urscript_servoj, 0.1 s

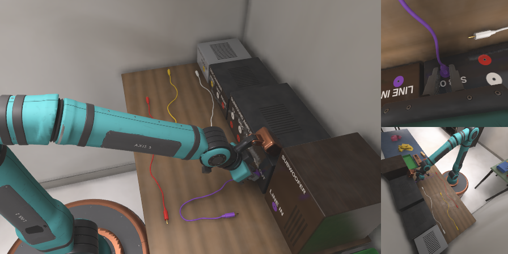R joints -13 -10 128 2 23 -2, 633 136 839, 61 15 -78, -24 97 0, 21. Camera 434 -369 1580, 1 69 -72, 100 -2 0
servoj([-0.2283, -0.1754, 2.2393, 0.0309, 0.3933, -0.0405])
rq_move(206)

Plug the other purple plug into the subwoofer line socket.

servoj([-0.2298, -0.1913, 2.2380, 0.0239, 0.4029, -0.0342])
